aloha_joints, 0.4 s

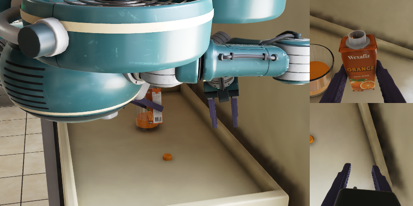R joints 88 60 -97 131 -115 78 -130, 336 -195 1157, 34 1 -94, 38 -92 13, 40. L joints 31 47 -58 102 -134 21 29, 433 74 1104, 63 -62 -48, -51 -79 35, 47. Torso joints 783. Camera -660 -596 1631, 79 49 -37, 52 -85 0
[0.550, 0.817, -1.016, 1.779, -2.336, 0.370, 0.509, 0.58, 1.539, 1.055, -1.686, 2.278, -2.007, 1.358, -2.277, 0.50, 0.783]

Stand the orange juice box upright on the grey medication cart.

[0.493, 0.790, -1.066, 1.738, -2.526, 0.245, 0.327, 0.51, 1.539, 1.056, -1.686, 2.279, -2.008, 1.358, -2.277, 0.50, 0.783]
